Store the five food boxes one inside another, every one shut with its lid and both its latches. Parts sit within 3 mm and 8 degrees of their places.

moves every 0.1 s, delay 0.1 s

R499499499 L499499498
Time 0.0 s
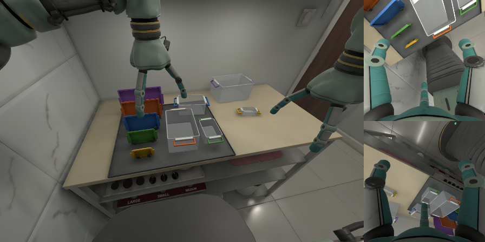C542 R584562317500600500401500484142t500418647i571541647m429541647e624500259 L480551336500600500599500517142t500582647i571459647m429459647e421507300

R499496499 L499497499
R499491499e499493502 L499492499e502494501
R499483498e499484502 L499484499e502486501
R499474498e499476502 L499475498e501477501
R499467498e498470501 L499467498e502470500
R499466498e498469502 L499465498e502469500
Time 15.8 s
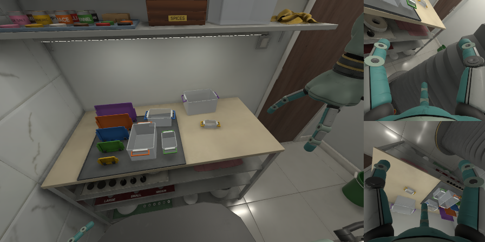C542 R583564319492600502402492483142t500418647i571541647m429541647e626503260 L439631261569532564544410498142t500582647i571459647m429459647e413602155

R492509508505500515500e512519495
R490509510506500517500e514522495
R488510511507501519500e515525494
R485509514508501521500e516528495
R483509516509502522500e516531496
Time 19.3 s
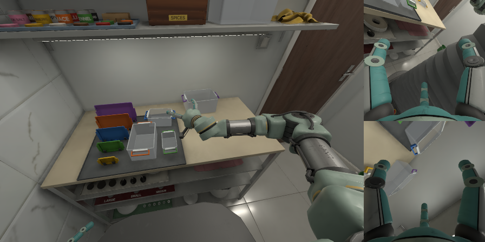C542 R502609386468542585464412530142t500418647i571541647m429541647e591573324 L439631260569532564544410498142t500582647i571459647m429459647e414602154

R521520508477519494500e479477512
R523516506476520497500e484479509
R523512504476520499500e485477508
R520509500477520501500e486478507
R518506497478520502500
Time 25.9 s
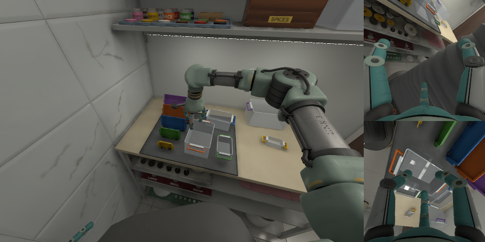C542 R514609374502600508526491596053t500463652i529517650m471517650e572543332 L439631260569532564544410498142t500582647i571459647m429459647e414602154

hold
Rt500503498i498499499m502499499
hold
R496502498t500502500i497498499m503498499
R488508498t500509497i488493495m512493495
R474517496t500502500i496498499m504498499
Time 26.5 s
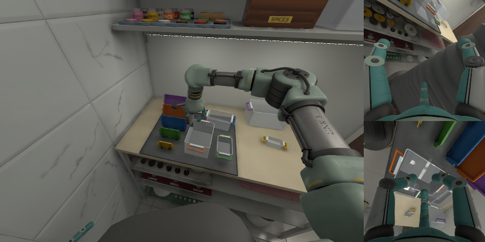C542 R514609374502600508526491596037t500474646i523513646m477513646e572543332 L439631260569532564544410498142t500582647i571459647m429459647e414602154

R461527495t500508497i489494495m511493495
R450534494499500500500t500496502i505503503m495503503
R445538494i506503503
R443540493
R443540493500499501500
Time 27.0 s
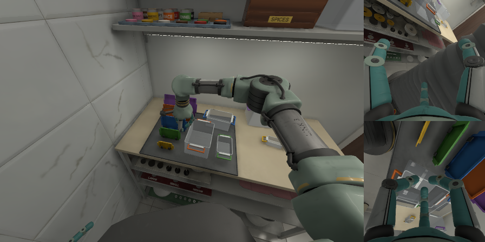C542 R499620373503600507526492596026t500477646i518511645m482510646e558550334 L439631260569532564544410498142t500582647i571459647m429459647e414602154

R448535493
R458528494
R471519495500500501500m499500500
hold
hold
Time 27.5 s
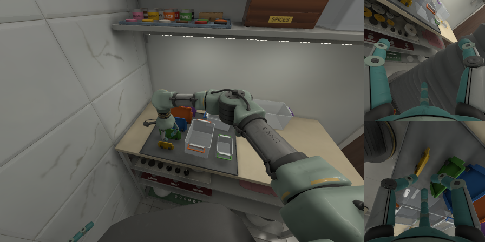C542 R479633370502600507525493597032t500476647i521512646m479512647e539560334 L439631260569532564544410498142t500582647i571459647m429459647e414602154

hold
R501499499
hold
R501500499
R500506498501500500500
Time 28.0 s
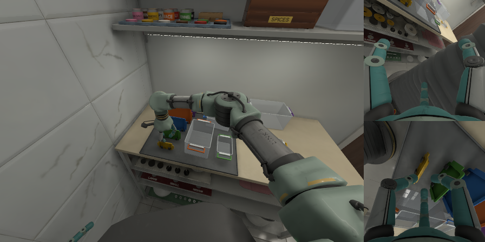C542 R478634370502600507525493597032t500475647i521512646m479512647e537561333 L439631260569532564544410498142t500582647i571459647m429459647e414602154

R500514497
R500521497
R501523498501499500500
R501523498
R501520499
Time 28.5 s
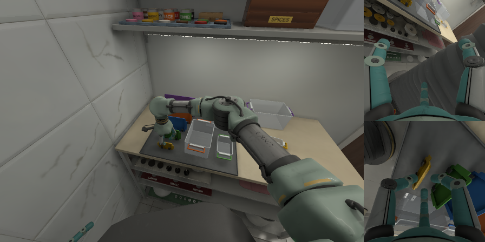C542 R477641370502600508525492597032t500475647i521512646m479512647e537565333 L439631260569532564544410498142t500582647i571459647m429459647e414602154

R501513499
hold
hold
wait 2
Rt500505500i496498500m505498500
hold
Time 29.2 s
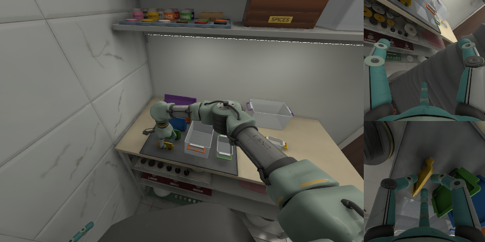C542 R477646370502600508524492597032t500475647i521512646m479512647e536568332 L439631260569532564544410498142t500582647i571459647m429459647e414602154

Rt500505500i496498500m505497500
Rt500505500i496497500m505497500
Rt500505500i496497500m505497500
Rt500505500i496497500m505497500
Rt500505500i495498500m505497500
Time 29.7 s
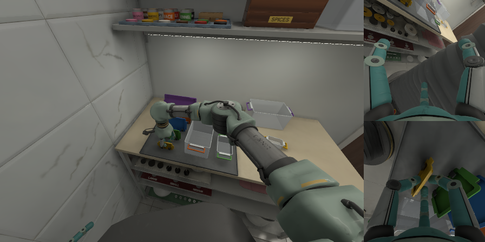C542 R477646370502600508524492597017t500484647i515508647m486508647e536568332 L439631260569532564544410498142t500582647i571459647m429459647e414602154

Rt500505500i495498500m505497500
Rt500501500i495498500m505497500
Ri495497500m505497500
Rt500499499i495497499m505496499
Ri495496499
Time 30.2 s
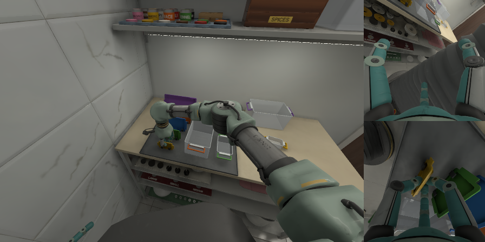C542 R477646370502600508524492597006t500487647i509506647m492505648e536568332 L439631260569532564544410498142t500582647i571459647m429459647e414602154

Rt500506498i496497497m505496496
Rt500510497i492495495m509495494
Rt500512495i489494492m512493491
Rt500510495i490494493m512493492
Ri490493493
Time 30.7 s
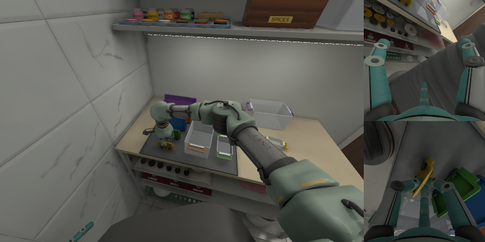C542 R477646370502600508524492597001t500489647i506504646m494504647e536568332 L439631260569532564544410498142t500582647i571459647m429459647e414602154

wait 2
R501492499
R501485499
R501475499
R501468498
R502456498
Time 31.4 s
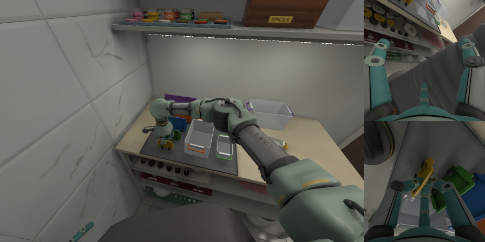C542 R477642370502600508524492597001t500489646i506504646m494504647e537566332 L439631260569532564544410498142t500582647i571459647m429459647e414602154

R502444499
R502436499
R501434499
R501443498
R501455498
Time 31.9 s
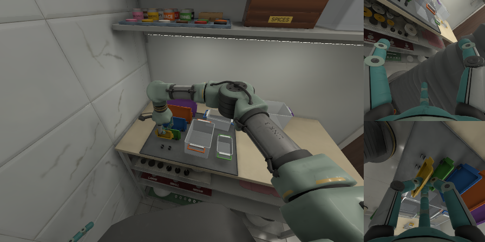C542 R477620370502600508524491597001t500489646i506504646m494504647e539553334 L439631260569532564544410498142t500582647i571459647m429459647e414602154

R502472499
hold
hold
hold
hold
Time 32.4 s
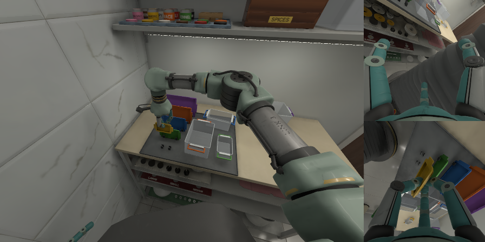C542 R477611370502600508524492597001t500489646i506504646m494504647e539546333 L439631260569532564544410498142t500582647i571459647m429459647e414602154

hold
B502499496
B509494485
B518487469
B527481453
R505502505 B534475439
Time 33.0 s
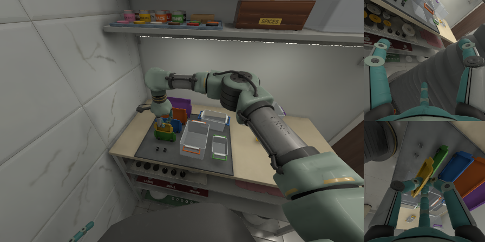C542 R478610371502600509524491597001t500489646i506504646m494504647e538546335 L440631262569532565544410497142t500582647i571459647m429459647e416603154

B540471431
B542469427
B540470428
B537472433
B532477443
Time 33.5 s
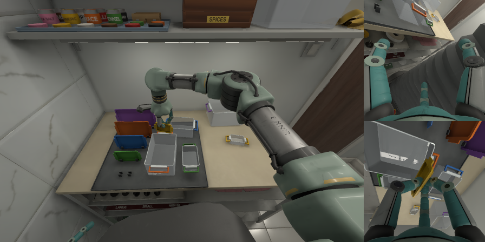C543 R478611369502600508524492597001t500489646i506504646m494504647e536546330 L439631260570533564544410498142t500582647i571459647m429459647e415602148

B525483456
B515489472
hold
hold
hold
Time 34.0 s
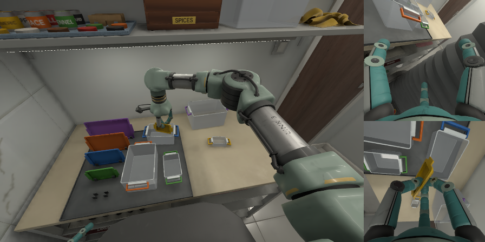C543 R477611368501600508524492597001t500489646i506504646m494504647e539545332 L439631259569533564544410498142t500582647i571459647m429459647e413602152

hold
hold
hold
hold
hold
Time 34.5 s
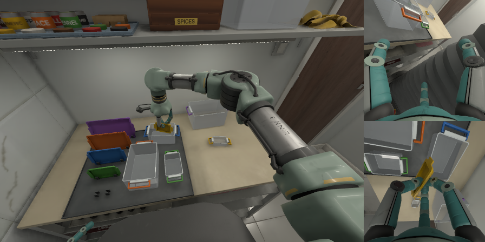C542 R477611370502600508524492597001t500489646i506504646m494504647e539546333 L439631260569532564544410498142t500582647i571459647m429459647e414602154

hold
hold
hold
hold
hold
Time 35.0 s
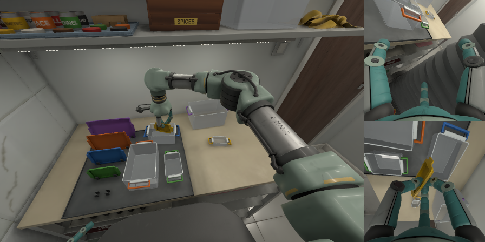C542 R477611370502600508524492597001t500489646i506504646m494504647e539545334 L439631260569532564544410498142t500582647i571459647m429459647e414602154

R509502499500491499500
R518504497500480498500t500514493i484490489m518489488
R531509496499464497500t500519489i478487483m523486482
R541512496499452497500m524486481
R548515496499444496500
